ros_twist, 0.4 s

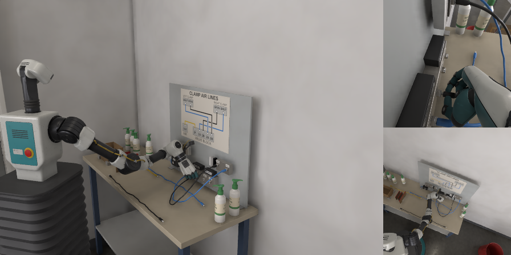R 468 -651 61, 44 -25 -86, -75 -62 -20, 0, tips 14 36 106, 19 56 108, 7 45 62, -10 43 56, -22 42 51. Base. Camera -1163 -1034 809, 94 23 -26, 24 -97 0

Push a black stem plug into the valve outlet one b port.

twist: {linear: {x: 0.010, y: -0.007, z: -0.003}, angular: {x: 0.01, y: 0.01, z: -0.11}}
gripper: {position: 0.000}
thumb: {thumb_x: 0.000, thumb_y: 0.000, thumb_z: 0.000}
index: {index_x: 0.000, index_y: 0.000, index_z: 0.000}
middle: {middle_x: 0.000, middle_y: 0.000, middle_z: 0.000}
ring: {ring_x: 0.000, ring_y: 0.000, ring_z: 0.000}
little: {little_x: 0.000, little_y: 0.000, little_z: 0.000}
cmd_vel: {linear: {x: 0.000, y: 0.000}, angular: {z: 0.000}}
